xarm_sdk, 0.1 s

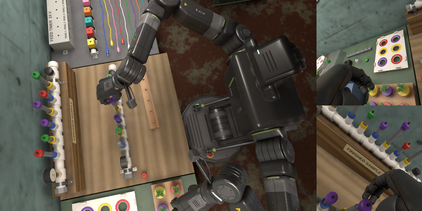R 593 -90 190, 0 0 -100, 100 0 0, 18, tips 15 30 124, 24 64 125, 6 63 125, -10 43 56, -22 42 51. L 396 301 259, 0 0 -100, -86 -50 0, 40, tips 15 -19 124, 24 -74 125, 6 -75 126, -10 -40 66, -21 -39 59. Base. Camera 464 193 991, -6 -27 -96, -98 19 0
right.set_servo_cartesian([593.4, -90.1, 190.0, 180.0, -0.3, 89.8])
right.set_gripper_position(159)
right.move_thumb(15.3, 30.3, 124.2)
right.move_index(23.9, 63.5, 125.2)
right.move_middle(6.2, 62.9, 125.1)
right.move_ring(-9.8, 42.6, 55.7)
right.move_little(-21.9, 41.9, 50.8)
left.set_servo_cartesian([396.4, 301.0, 259.4, 179.8, -0.2, -59.9])
left.set_gripper_position(355)
left.move_thumb(15.0, -19.3, 124.3)
left.move_index(23.8, -74.4, 125.3)
left.move_middle(6.2, -74.5, 125.6)
left.move_ring(-9.8, -39.9, 66.2)
left.move_little(-20.9, -39.4, 59.3)
base.move(0.0, 0.0, 0.0)

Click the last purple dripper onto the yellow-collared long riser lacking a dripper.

right.set_servo_cartesian([594.8, -88.8, 189.3, 180.0, -0.4, 89.8])
right.set_gripper_position(27)
right.move_thumb(16.8, 48.7, 118.2)
right.move_index(22.3, 55.1, 122.5)
right.move_middle(5.9, 54.6, 121.8)
right.move_ring(-10.2, 42.3, 56.0)
right.move_little(-21.2, 41.1, 51.5)
left.set_servo_cartesian([396.8, 300.7, 259.2, 179.8, -0.1, -59.9])
left.set_gripper_position(357)
left.move_thumb(15.0, -19.2, 124.8)
left.move_index(23.8, -74.7, 125.3)
left.move_middle(6.2, -74.6, 125.6)
left.move_ring(-9.8, -40.0, 66.6)
left.move_little(-20.7, -39.4, 59.3)
base.move(0.1, 0.0, 0.0)
